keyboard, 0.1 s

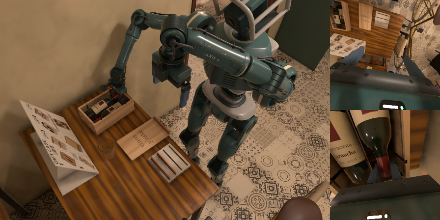R -235 1220 1044, -11 99 12, -69 -16 71, 27. L 34 604 540, 0 100 0, 64 0 -77, 110. Base. Camera 2025, 3 79 61, 100 -4 0

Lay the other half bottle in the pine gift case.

R> f5 k1 j1 x27
